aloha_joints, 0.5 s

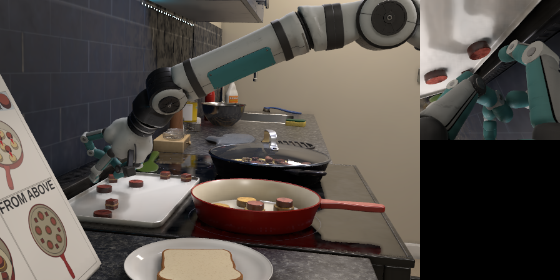R joints -3 72 44 -43 33 64, 941 -42 51, 60 -34 -72, 63 -36 69, 39, tips 0 28 100, 29 -9 147, 16 22 108, -16 22 108, -29 -9 147. Torso joints 751. Base. Camera 562 963 282, 15 -98 -15, -99 -16 4
[-0.060, 1.259, 0.760, -0.759, 0.584, 1.113, 0.25, 0.000, 0.028, 0.100, 0.029, -0.009, 0.147, 0.016, 0.022, 0.108, -0.016, 0.022, 0.108, -0.029, -0.009, 0.147, 0.751, 0.000, 0.000, 0.000]

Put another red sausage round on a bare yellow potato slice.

[-0.047, 1.347, 0.660, -0.744, 0.581, 1.088, 0.25, 0.000, 0.028, 0.100, 0.029, -0.010, 0.147, 0.016, 0.022, 0.108, -0.016, 0.022, 0.108, -0.029, -0.009, 0.147, 0.751, 0.000, 0.000, 0.000]
